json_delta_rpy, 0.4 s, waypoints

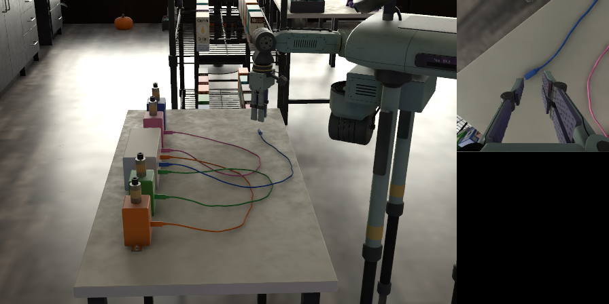R 571 -150 74, 2 -1 -100, 8 100 0, 30. Base. Camera -204 1655 793, 41 -82 -40, -90 -44 0

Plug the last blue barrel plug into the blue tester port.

{"arm": {"position": {"x": -2.2, "y": 3.7, "z": 0.5}, "rotation": {"roll": 0.0, "pitch": 0.0, "yaw": -25.6}}, "base": {"forward": -0.1, "left": 0.0, "turn_left": 0.0}}
